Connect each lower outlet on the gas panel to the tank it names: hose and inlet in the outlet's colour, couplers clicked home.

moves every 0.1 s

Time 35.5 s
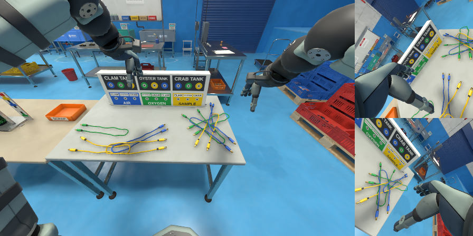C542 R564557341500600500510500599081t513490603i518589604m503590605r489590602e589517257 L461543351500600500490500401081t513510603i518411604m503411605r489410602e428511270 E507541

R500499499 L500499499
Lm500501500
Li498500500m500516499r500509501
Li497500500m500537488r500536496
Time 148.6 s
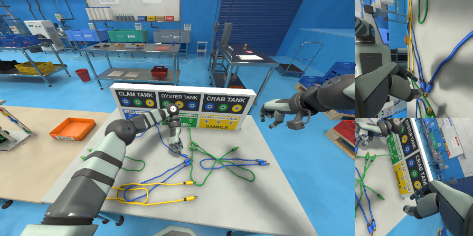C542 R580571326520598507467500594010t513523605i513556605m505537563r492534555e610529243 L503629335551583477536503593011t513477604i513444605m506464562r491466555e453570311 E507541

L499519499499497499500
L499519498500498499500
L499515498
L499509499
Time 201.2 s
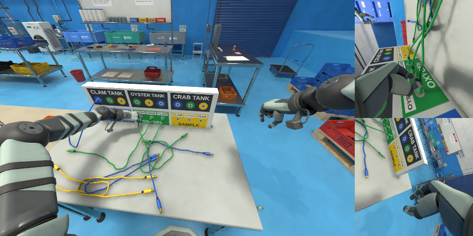C541 R580570328520598507467500594010t513523605i513556605m505537563r492534555e610529246 L437621385513572568401509509000t518465604i515452605m506462553r492464547e403557296 E507541

hold
L497501519504497500500
hold
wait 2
L498501516t499471482i504531480m500500501r500500501
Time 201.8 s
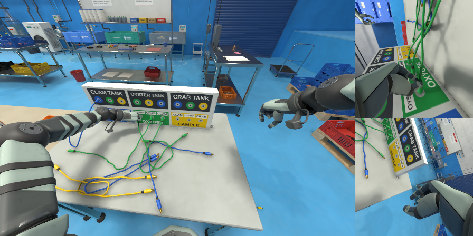C541 R580570328520598507467500594010t513523605i513556605m505537563r492534555e610529246 L437621385513571569401510509000t518465603i515452605m506462553r492464547e403557296 E507541

L499501513t497486493i502518492m500501504r500501504
L499501509t495505500i499500499m499500505r500501506
L500500505t495512501i499492500m499501507r500500506
L500499503t494512501i498491501m500501506r500501505
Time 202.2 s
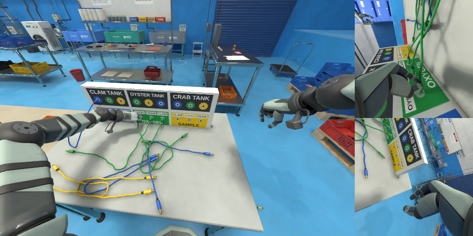C541 R580571327520598507467500594010t513523605i513556605m505537563r492534555e610529244 L437621383512570570401509508000t517469603i514451604m505463558r492465552e402555293 E507541

L500499499t494508501i498494501m500501503
Lt497505500i498496500m500500502
Lt500503500i500497500
Lt501502500i500498500
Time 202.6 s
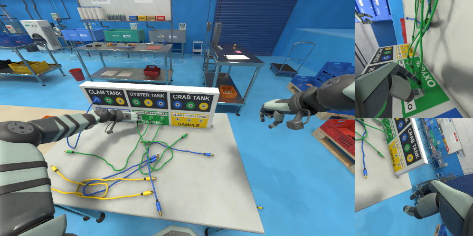C542 R580571326520598507467500594010t513523605i513556605m505537563r492534555e610529242 L437620382511569571401509507012t512478604i512443605m505463562r492466555e401554290 E507541

hold
L501500499
hold
hold
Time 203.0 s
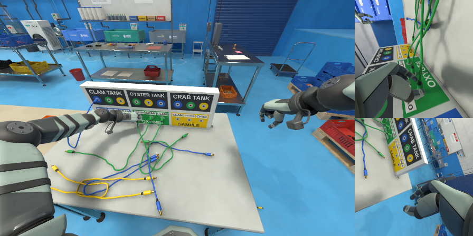C542 R580571327520598507467500594010t513523605i513556605m505537563r492534555e610529243 L438620382511569571401509507014t512479604i513443605m505463562r492466555e401554290 E507541

hold
L501500497499500500500
L502501497
L502501497498500500500
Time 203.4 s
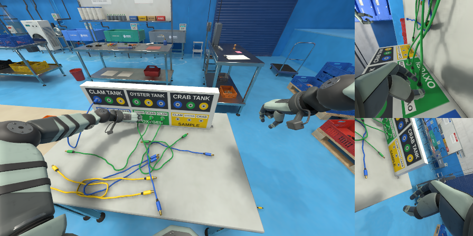C542 R580571327520598507467500594010t513523605i513556605m505537563r492534555e610529243 L438621381511570571401509507014t512479604i513443605m505463562r492466555e401554290 E507541

L502501496498500500500
hold
L501500498
hold
Lt500496500i500503500
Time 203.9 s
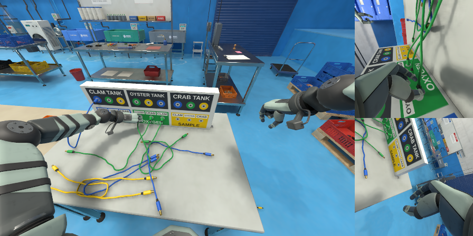C542 R580571327520598507467500594010t513523605i513556605m505537563r492534555e610529243 L438621381511571569401509507014t512479604i513443605m505463562r492466555e401553290 E507541

Lt500495500i500504500
Lt500495500i500504500
Lt500496500i500504500
L500499499t500496500i500504500
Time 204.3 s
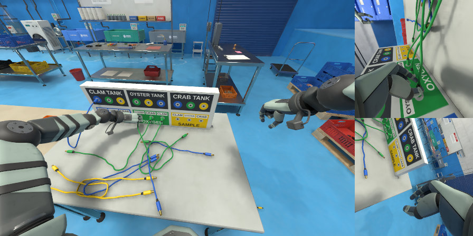C542 R580571327520598507467500594010t513523605i513556605m505537563r492534555e610529243 L439621381511571569401509507007t513474604i513447605m505463562r492466555e401553290 E507541

Lt500496500i500505500
Lt500501500i501505500
Li501505500
Li501505500
